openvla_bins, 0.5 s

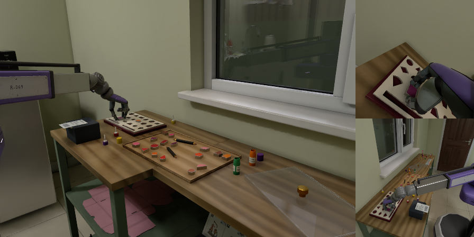R -294 -10 1407, 6 96 29, 76 -23 60, 27, tips 15 25 122, 24 67 123, 6 67 123, -9 30 76, -18 32 67. Base. Camera 429, -3 -96 -29

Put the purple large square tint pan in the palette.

128 128 128 128 128 128 97 128 125 128 128 131 128 128 131 128 128 127 128 128 128 128 128 128 128
